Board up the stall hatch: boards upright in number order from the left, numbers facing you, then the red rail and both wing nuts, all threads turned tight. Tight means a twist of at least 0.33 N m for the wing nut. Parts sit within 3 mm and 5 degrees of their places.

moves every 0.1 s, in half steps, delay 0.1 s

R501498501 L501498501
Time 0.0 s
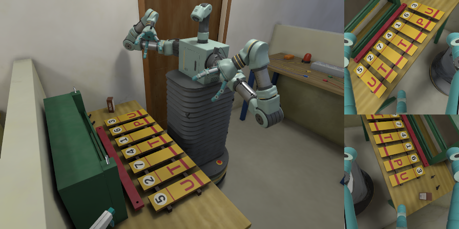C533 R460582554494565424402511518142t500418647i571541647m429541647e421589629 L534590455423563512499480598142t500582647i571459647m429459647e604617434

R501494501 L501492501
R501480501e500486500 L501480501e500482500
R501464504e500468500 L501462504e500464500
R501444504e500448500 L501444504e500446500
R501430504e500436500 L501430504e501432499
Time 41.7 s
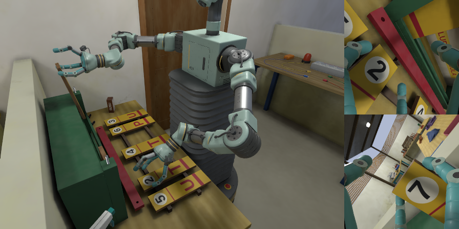C533 R380571457416492447493600496086t500441647i542521649m458521649e422570558 L472665393431557456452418469102t500559647i551470647m449471646e556601374

R522536514
R534538522
R544542528
R542560527506500499500
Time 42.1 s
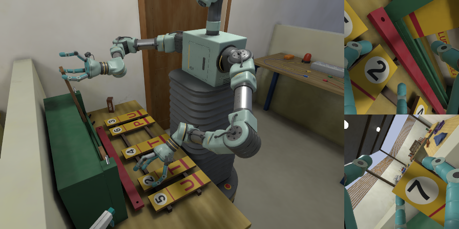C533 R383578459417482447485598490086t500441647i542521649m458521649e423579560 L472666393431557456452418469102t500559647i551470647m449471646e556601374

R533580519513502494500e503528509
R519600508523502491500
R509612501529502488500
R504614498530502486500
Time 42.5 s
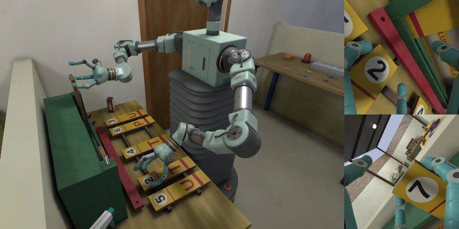C533 R388589462417487446487599496086t500441647i542521649m458521649e424583561 L472665394431557456452418469102t500559647i551470647m449471646e556601374

R502606497530502486500
R501586498521502490500
R502566501
R502550501
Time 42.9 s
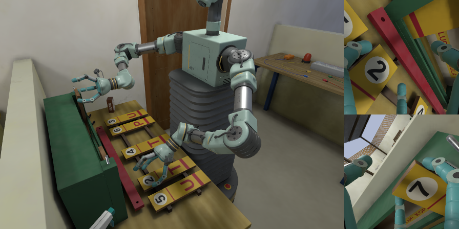C533 R388607461416501446494599512086t500441647i542521649m458520649e424587560 L472666393431557456452418469102t500559647i551470647m449471646e556601374

R503540502503500499500
R502526501
hold
hold
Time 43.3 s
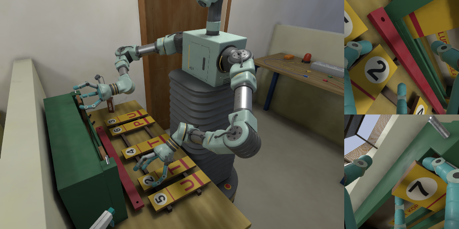C533 R388615461415503447495599514085t500441647i541522649m458519649e425591559 L472665393431557456452418469102t500559647i551470647m449471646e556601374

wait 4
R504496501
hold
hold
hold
Ri487496499m513496499 L498510499e490498501
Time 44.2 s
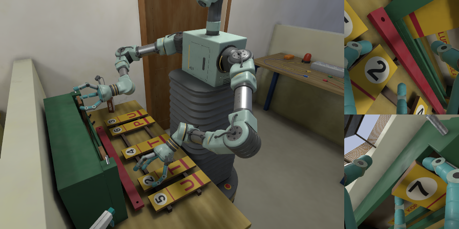C533 R388615461415503447495599514085t500441647i541522649m458519649e425592558 L472666393431557456452418469102t500559647i551470647m449471646e556601374

R503496502i495499500m505499500 L495524497
R505496503t500499500i501500500m499501500 L490538493
Rt500497500i502501500m498501500 L491544492
R505496503t500496500i503502500m497502500 L488542492
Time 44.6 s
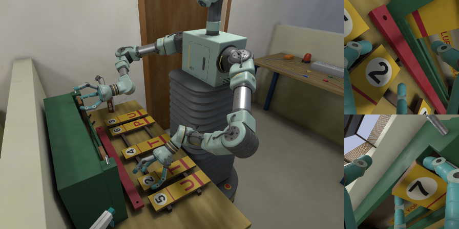C533 R389615461416503447495599514089t500440647i543522649m456520649e425592559 L471671392431557456452418469102t500559647i551470647m449471646e554603375

R507496504t500495500i503502500m497502500 L492538495
R515498510i510508498m491508498e499496502 L493526496
R524498518501500498500t500500499i511509497m493508498
R536498526500500493500t500504499m496507498
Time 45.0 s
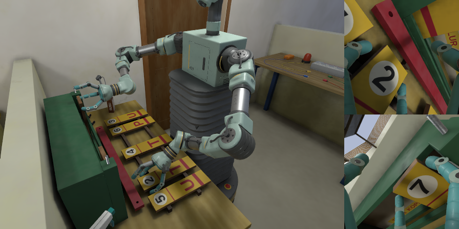C533 R390615462416504446495599514100t500435647i547526649m450524648e425591559 L469676391431557456452418469102t500559647i551470647m449471646e553605376

R541496532501500484500t500505500i507506497
R548496536501502472500
R551492538501504462500i501500499m501501500
R549492534502504461500i497497501
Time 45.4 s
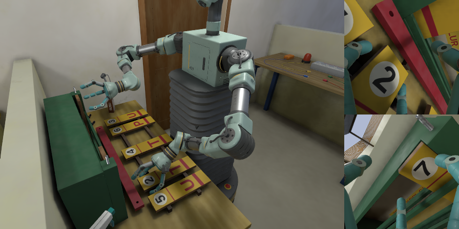C533 R396615467416512447505599515106t500440647i555533645m448529647e426591563 L469676391431557456452418469102t500559647i551470647m449471646e553605376

R541492529500502467500i496497501
R528494519501500479500
R515496510500500488500
hold
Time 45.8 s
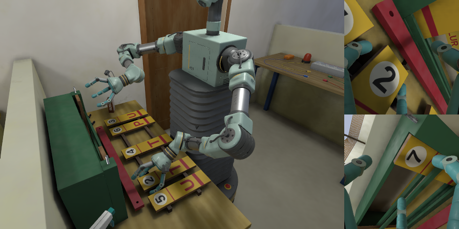C533 R402615471419527448522596515103t500441647i552530646m449530647e426589567 L469676391431557456452418469102t500559647i551470647m449471646e553605376

hold
hold
hold
Li482511500m518510500
Li483510501m517509501
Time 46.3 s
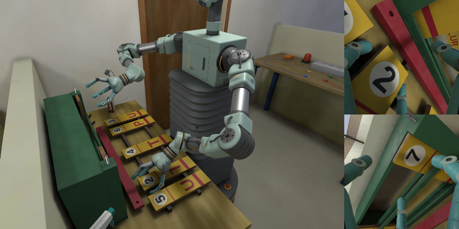C533 R402615471419528448524596515103t500441647i552530646m449530647e426589567 L469676391431557456452418469101t500559647i551471647m450471646e553605376

Li484509501m516509501
Li484508500m516508500
Li482507498m518506498
Li483505498
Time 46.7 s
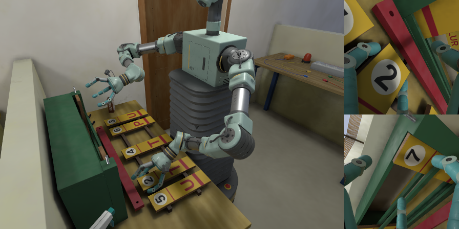C533 R402615471419528448524596515103t500441647i552530646m449530647e426589567 L469676391431557456452418469085t500559647i542480649m458480649e553605376

Li483503498m517503498
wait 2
R510516507502500497500 L503472502501500498500
R516538513505500492500 L505444503
R525570524510500485500e506518506 L507404504502500497500
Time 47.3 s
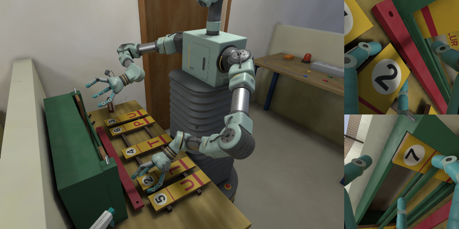C533 R403616472419529448524596515103t500441647i552530646m449530647e426589567 L469675391431558456451418469085t500559647i542480649m458480649e553605376

R533594531513500480500e507524507 L508376505503500495500e511424472
R538612534515500477500 L515356510504500493500e510412470
R538620534515500477500 L522348514504500493500
R536624533515500477500 L532350521505500492500
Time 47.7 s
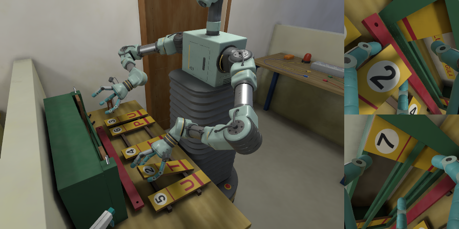C533 R408632476423541451534591522103t500441647i552530646m449530647e427593568 L471656392433560457449420468085t500559647i542480649m458480649e555595372

R535626530514500478500 L539352525505500492500
R532624528512500482500 L534354522505500492500
R530620524510500485500e515542495 L521354516503500492500
R523602520508500488500 L502352504501500496500
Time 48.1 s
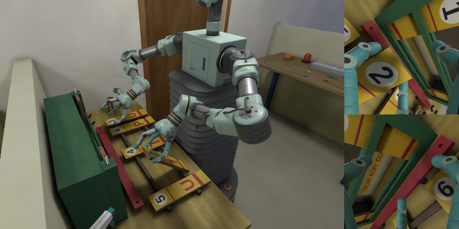C533 R413652481428553454545585529103t500441647i552530646m449530647e430600570 L476633396435565459446424465085t500559647i542480649m458480649e558581368

R515578514 L488350497499500502500
R509546508503500495500 L471356498492500512500e489410502
L456364505486500522500
L445374514479500532500
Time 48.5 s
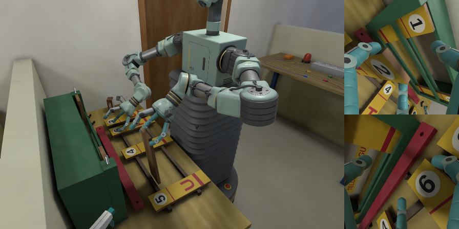C533 R415665483431557456548582531103t500441647i552530646m449530647e432605569 L473608395433561457449421467085t500559647i542480649m458479649e557563368

R503500502 L438384522476500537500
L429390521474500540500
L420392517475500541500
L410392510475500541500
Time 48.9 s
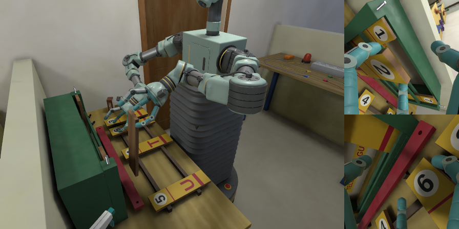C533 R416666483431558456549582531103t500441647i552530646m449530647e432606569 L461590398423540451466408479086t500559647i542480649m458479649e547558371

L404396504475500541500
L399406494473500542500
L395422482474500540500
L398448467475500539500e453520517
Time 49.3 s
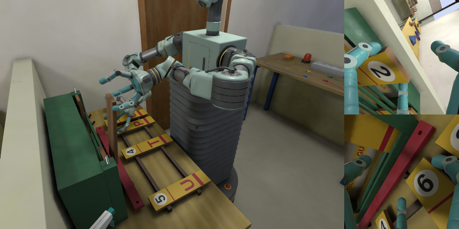C533 R416666483431558456549582531103t500441647i552530646m449530647e432606569 L444574397417515447488401492086t500559647i542479649m458479649e537558374

L404470457477500535500e459524516
L423488457483502527500
L442498465488502518500
L460502474
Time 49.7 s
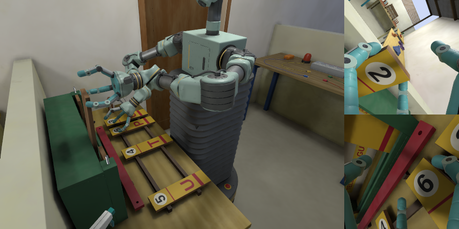C533 R415666483431558456549582531103t500441647i552530646m449530647e432605569 L430570390416496446504400502086t500559647i542479649m458479649e532561376

L470502480497500505500
L475500484
L478502486499500502500
hold
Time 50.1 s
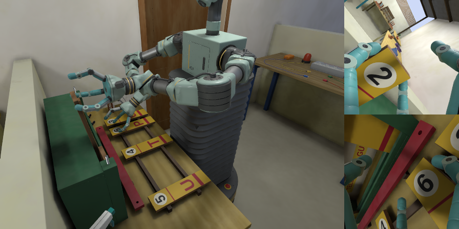C533 R416666483431558456549582531103t500441647i552530646m449530647e432605569 L426571388416493446506400504086t500559647i542479649m458479649e530562377

L494500494
hold
hold
hold
L508506503492500512500
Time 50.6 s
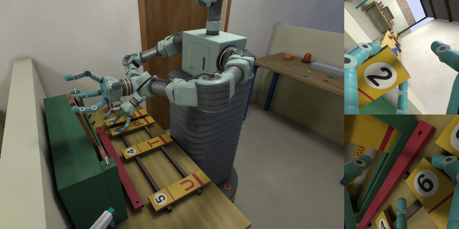C533 R416666483431558456549582531103t500441647i552530646m449530647e432605569 L424571387416493446506400504086t500559647i542479649m458479649e530562377

L515516507487502520500
L518530512486502522500
L523534515
L534538522e504536498
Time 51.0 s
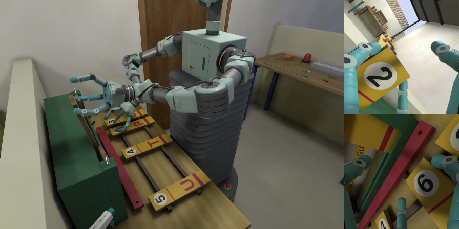C533 R416666483431558456549582531103t500441647i552530646m449530647e432605569 L426574388416483448514401509086t500559647i542479649m458479649e530567377

L545542527
L542560527500500493500
L532578521500498486500
L517600514502498475500
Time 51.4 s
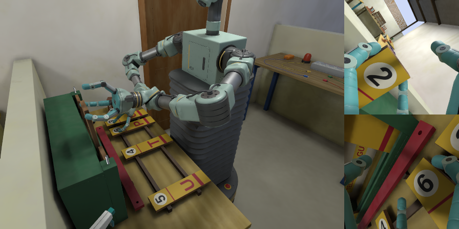C533 R416666483431558456549582531103t500441647i552530646m449530647e432605569 L432582391416483448514402510086t500559647i542479649m458479649e531573376

L506612506502498471500e490532508
L501614503504498469500
L499606502504498472500
L501584503501500479500
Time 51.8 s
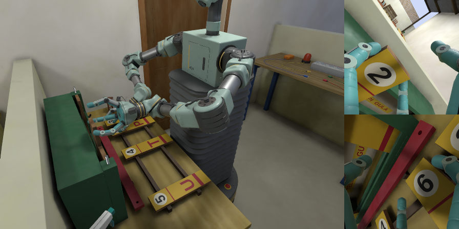C533 R416666483431558456549582531103t500441647i552530646m449530647e432605569 L432601392415496447499400509086t500559647i542479649m458479649e531580377

L502566501502500487500
L502550501
L502540501
L502526501
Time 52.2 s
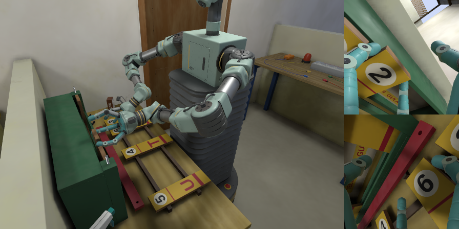C533 R416665483431558456549582531103t500441647i552530646m449530647e432605569 L432612392415503447491401508085t500559647i542479649m458481649e530584378

L503514502
hold
L504498501
hold
hold
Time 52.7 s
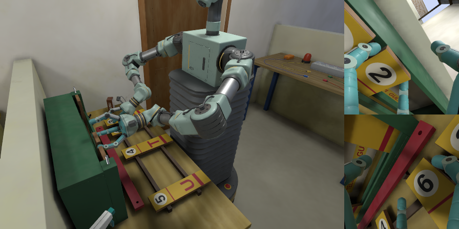C533 R416666483431558456549582531103t500441647i552530646m449530647e432605569 L432615392415503447491401508085t500559647i542479649m458481649e529586379

R497510498 Li492502499m509501499
R493524496 L503496502i499500500m500499500
R490538493 L505496503t500502500i501499500m499499500
R488544492 Lt500503500i502498500m498498500
R488542492 Lt500505500i503498500m497498500
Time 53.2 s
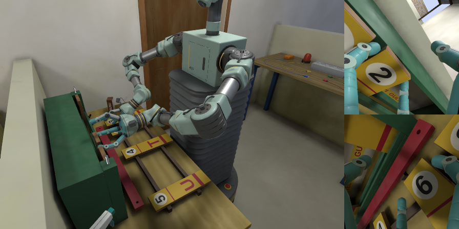C533 R415669482431558456549582531103t500441647i552530646m449530647e432607568 L432615392415504447491401508088t500559647i543478649m456480649e530586379

R490538493 L508496503t500506500i509494499m491493499
R494526494 L516498508t500502500i511492498m492492499
L526498515t500497500i511491497m495493498e507504497
L537500520505500496500t500494500i510492497m499496499e509504497
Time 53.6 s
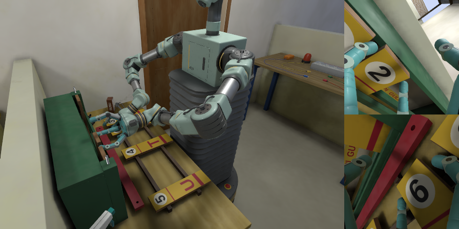C533 R413675481431558456549582531103t500441647i552530646m449530647e433610566 L433615393415504447491401508100t500565647i546474648m449475648e530587379

L547498523512498493500i510493497e514500493
L554494528523498486500i503498499
L556492532531496482500i497502501
L552492529530496479500i496503501
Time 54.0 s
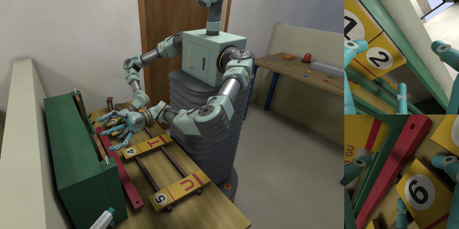C533 R412676481431558456549582531103t500441647i552530646m449530647e433610566 L441615397416511447486401500106t500559647i556467645m448471647e533587377

L545494527526498481500i496503501
L530494517518498488500
Lm501500499
L507496504
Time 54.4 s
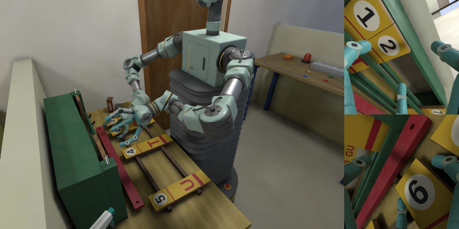C533 R412676481431558456549582531103t500441647i552530646m449530647e433610566 L447615401419527448477404486103t500559647i552470647m448471647e535586376

hold
hold
hold
Ri482490500m518489500
Ri483490501m517490501
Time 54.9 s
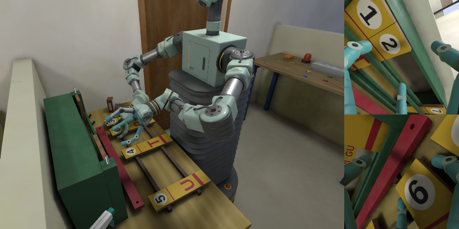C533 R412676481431558456549582531102t500441647i551530646m450530647e433610566 L447615401419528448477404485102t500559647i551470647m449471646e535586376

Ri485491501m516490500
Ri485492500m517492499
Ri483493499m518493498
Ri483495499m517495498
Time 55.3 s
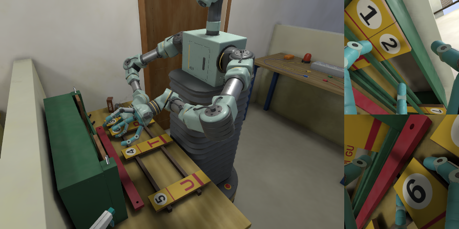C533 R412676481431558456549582531086t500440647i543521648m459520648e433610566 L447615401419528448477404485102t500559647i551470647m449471646e535586376

Ri483497498m516497498
Ri483498498
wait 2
R503472502 L517512489502500497500
R505444503501500498500 L534530477504500493500
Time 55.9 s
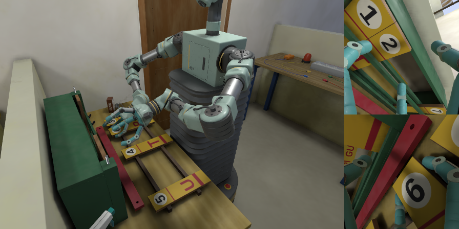C533 R412676481431558456549582531085t500441647i543520648m459519648e433610566 L447615401419528448477404485102t500559647i551470647m449471646e535586376

R507404504502500497500e479446515 L559554457508500488500
R508374505502500494500 L575570444510500485500
R516356508503500492500 L589584434512500482500
R523350513504500493500 L592590431513500480500
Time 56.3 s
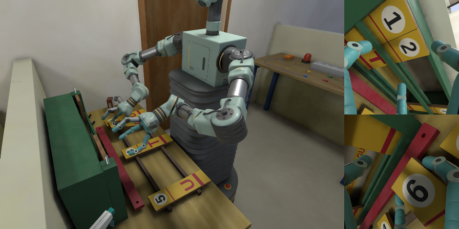C533 R413659482433560457551580532085t500441647i543520648m459519648e430600569 L458626393421536450469407481102t500559647i551470647m449471646e548586371

R533350519505500492500 L592594431513500480500e606492476
R540352523505500492500 L590596432513500480500e599494483
R530354520505500492500 L586600434512500482500e589496488
R515356510504500493500 L583604439511500483500e578502494
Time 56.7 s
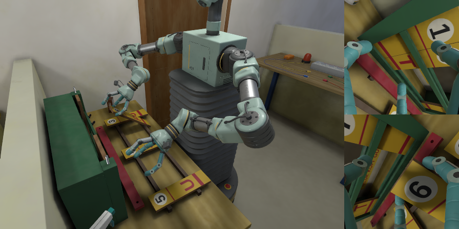C533 R418639485435564458554577534085t500441647i543520649m459519648e427591571 L470639383425547452461412475102t500559647i551470647m449471646e561586369

R498352499504500498500 L578610443510500485500
R486350489499500502500 L569610449508500488500
R484356473492500512500 L557596461507500490500
R486364460486500522500 L543576471
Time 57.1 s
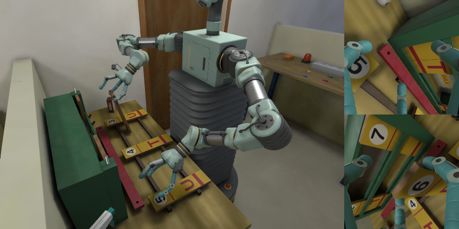C533 R417613484435564459554577534086t500441647i542521649m458520649e425573571 L483659373430555455453417470102t500559647i551470647m449471646e574588368

R492374447480500530500 L528544482503500495500
R493384438476500537500
R491390430474500540500e490474427 L506504499
R484394425473500542500e493482426 L502500501
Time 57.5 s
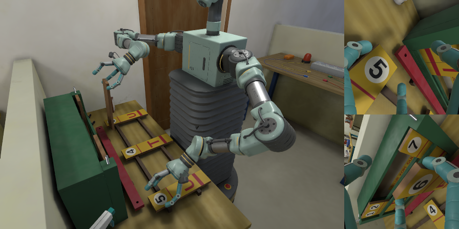C533 R415596475427549453542587526086t500441647i542521649m458520649e423567565 L487665371431557456452418469102t500559647i551470647m449471646e576590369

R476394420473500542500e496486426
R466398413474500540500e496490433
R452406412474500540500
R440420413474500540500
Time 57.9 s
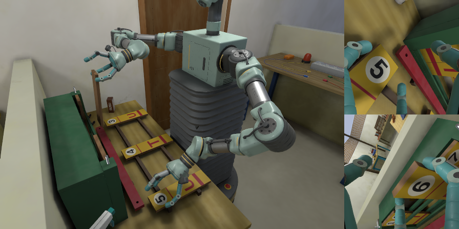C533 R409577460418521448518598511086t500441647i542521649m458520649e422564551 L487666371431558456452418469102t500559647i551470647m449471646e576590369

R427446421477500540500
R419470433479500536500
R427488450484500528500
R442498465488498518500
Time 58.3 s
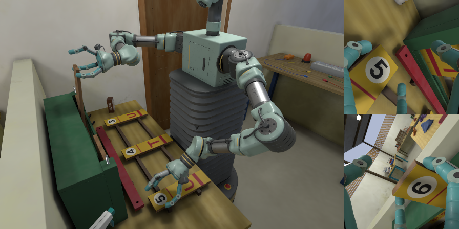C533 R397570448415499447499600499086t500441647i542521649m458520649e422567545 L487666371431558456452418469102t500559647i551470647m449471646e576590369

R459500475e500500488
R469502482
R474502485498500503500
R477502487
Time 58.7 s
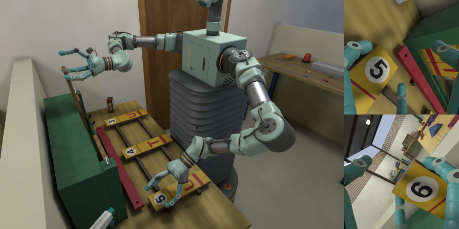C533 R391571444416494446495600496086t500441647i542521649m458520649e422567543 L487665371431558456452418469102t500559647i551470647m449471646e576590369

R484500492
hold
hold
hold
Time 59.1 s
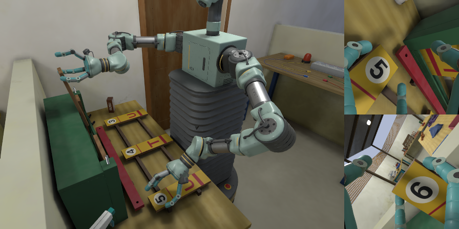C533 R389571442416493447494600496086t500441647i542521649m458520649e422567542 L487666371431558456452418469102t500559647i551470647m449471646e576590369

hold
hold
hold
L499496504
R499496504
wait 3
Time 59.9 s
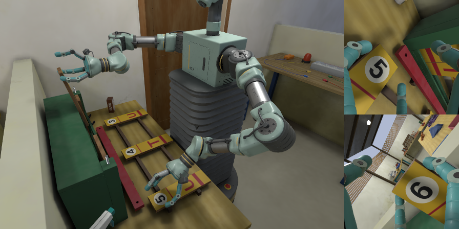C533 R389571442416493447494600496086t500441647i542521649m458520649e422567542 L486665371431558456452418469102t500559647i551470647m449471646e576590369

hold
R507508507494500513500
R512520510490500522500
R517534514490498522500
R521538516
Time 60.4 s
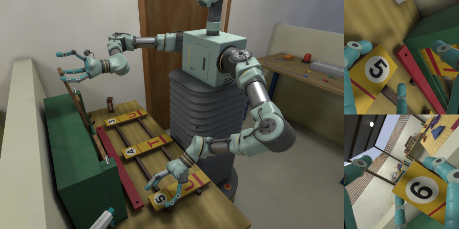C533 R389572443416488447490599494086t500441647i542521649m458520649e422569542 L486665371431558456452418469102t500559647i551470647m449471646e576590369

R532540523
R542544530
R542562527506500499500e504540505
R532580521512502493500
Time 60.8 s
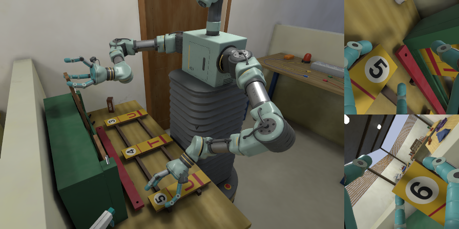C533 R394579446417482447484598492086t500441647i542521649m458520649e422577544 L486665371431558456452418469102t500559647i551470647m449471646e576590369

R518600509519502489500
R508612503524502485500
R503614499527502484500
R500608500526502486500e505524484
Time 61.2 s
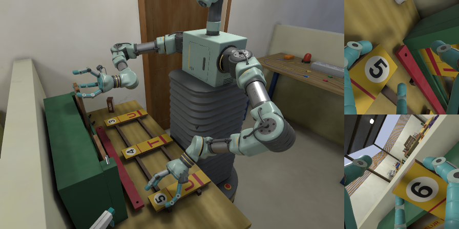C533 R397596448416492446490599502086t500441647i542521649m458520649e423585544 L486665371431558456452418469102t500559647i551470647m449471646e576590369

R502586501519500489500
R501566503
R501550503505500496500
R501540503
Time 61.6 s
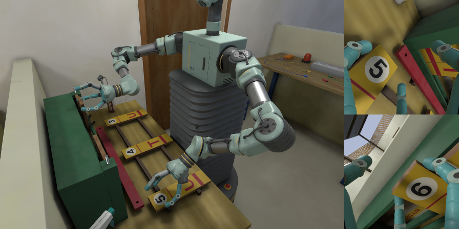C533 R397610447416502446495599512086t500441647i542522649m458518649e424587542 L486665371431558456452418469102t500559647i551470647m449471646e576590369

R501528503
hold
hold
hold
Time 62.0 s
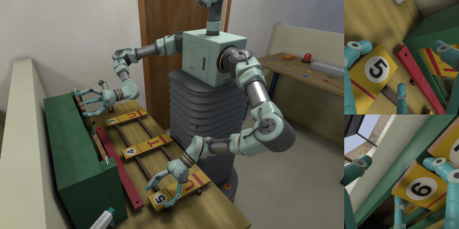C533 R397615447416503446496599512086t500441647i542522649m458518649e425591542 L486665371431558456452418469102t500559647i551470647m449471646e576590369

R503498502i488497499m512497499 L496510499
R505496503i496499500m504500500 L492524497
Rt500499500i501501500m499501500 L489538495
Rt500497500i502501500m498502500 L488542492
